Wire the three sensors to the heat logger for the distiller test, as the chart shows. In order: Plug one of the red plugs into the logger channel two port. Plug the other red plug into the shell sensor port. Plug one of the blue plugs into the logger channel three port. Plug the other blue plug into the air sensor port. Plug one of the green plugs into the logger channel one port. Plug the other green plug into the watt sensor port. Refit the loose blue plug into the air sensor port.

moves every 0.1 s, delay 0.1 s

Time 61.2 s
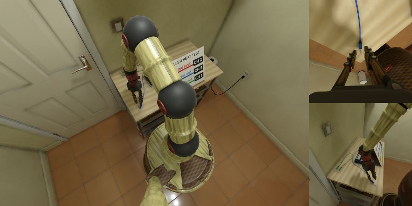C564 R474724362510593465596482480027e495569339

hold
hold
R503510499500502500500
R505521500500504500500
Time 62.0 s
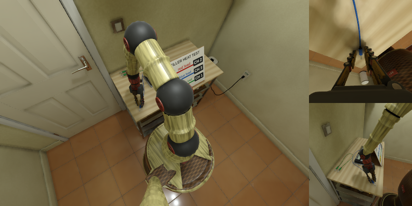C564 R476733362509593465596482477027e494576343

R502505498
hold
R502502499500500500473
hold
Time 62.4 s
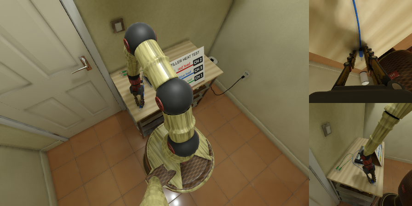C564 R476735362508593465596483477027e494577345

hold
hold
hold
hold
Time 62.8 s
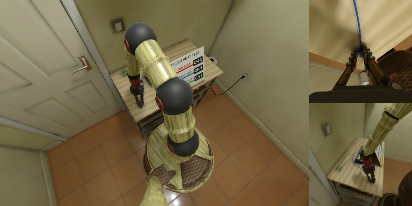C564 R476735362508594465596484477014e494577345

hold
hold
hold
R502500498
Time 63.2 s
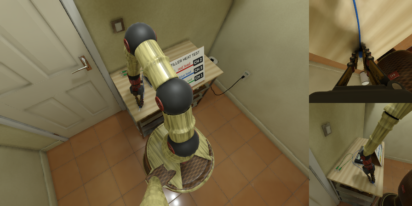C564 R476735362508593465596483476013e494577345

hold
hold
R502488498500500497500
R501475500500501494500
R499463510502503490500
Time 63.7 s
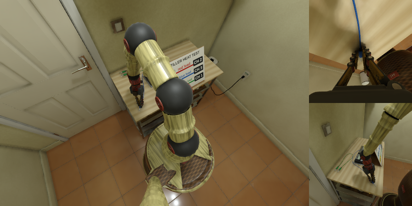C564 R477735362509593465595482476012e494577344

R500460521504505487500
R500461535506507486500
R502466543508507487500
R504471549509507488500
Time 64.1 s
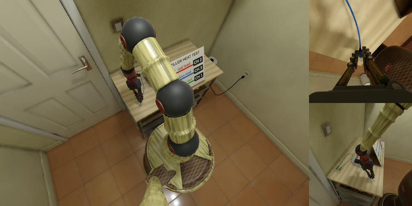C564 R476720369521593469590469469012e493570340

R506474551510507488500
R507477552511508489500
R508479552512508489500
R510480552513507490500
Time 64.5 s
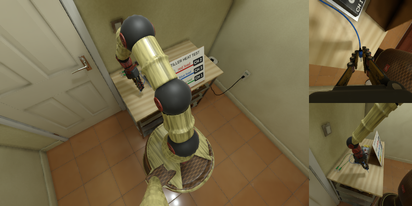C564 R478710389533592477580460456012e493570342

R512481552514507490500
R514483552514507490500
R517484552514508489500
R521485551514508489500
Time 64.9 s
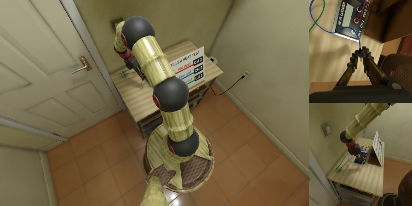C564 R483703409543589488569459441012e492574346

R525487549514508489500
R530488546513508489500
R535490543513509489500
R539492539513510488500
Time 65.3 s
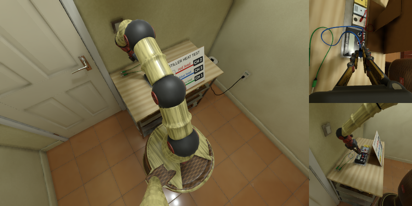C564 R491699426554584497557460428012e493581353

R543494535513510487500
R546495530512510487500
R548496525512510487500
R548496521512510486500
